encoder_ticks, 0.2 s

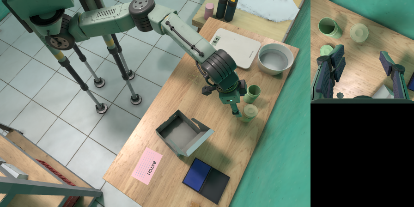R joints -80 101 84 61 -78 -86 -51, 682 577 160, 14 39 -91, 94 -34 -1, 68. Torso joints 562. Camera 933 298 874, -42 0 -91, 23 97 -11
1140,3199,3005,2740,1162,1075,1467,68,562

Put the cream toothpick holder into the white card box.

1162,3178,3020,2690,1191,1094,1449,68,562
